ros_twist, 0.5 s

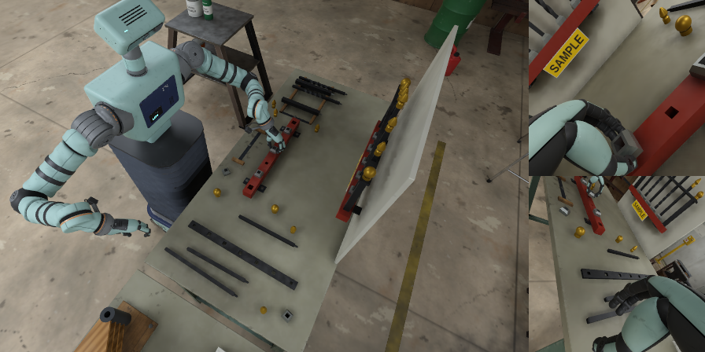R 301 -421 141, 0 0 -100, 82 58 0, 39, tips 12 13 105, 20 65 106, 6 65 105. L 502 178 61, 0 0 -100, -100 0 0, 25, tips 12 -20 104, 20 -58 105, 6 -58 105. Base. Camera 798 -531 1015, -23 49 -84, 88 48 4

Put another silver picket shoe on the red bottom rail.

right_twist: {linear: {x: 0.000, y: 0.000, z: 0.000}, angular: {x: 0.00, y: 0.00, z: 0.00}}
right_gripper: {position: 0.039}
right_thumb: {thumb_x: 0.000, thumb_y: 0.000, thumb_z: 0.000}
right_index: {index_x: 0.000, index_y: 0.000, index_z: 0.000}
right_middle: {middle_x: 0.000, middle_y: 0.000, middle_z: 0.000}
left_twist: {linear: {x: 0.001, y: 0.000, z: -0.021}, angular: {x: -0.02, y: -0.02, z: 0.00}}
left_gripper: {position: 0.017}
left_thumb: {thumb_x: -0.001, thumb_y: 0.019, thumb_z: 0.005}
left_index: {index_x: 0.001, index_y: -0.009, index_z: 0.003}
left_middle: {middle_x: 0.001, middle_y: -0.009, middle_z: 0.003}
cmd_vel: {linear: {x: 0.000, y: 0.000}, angular: {z: 0.000}}
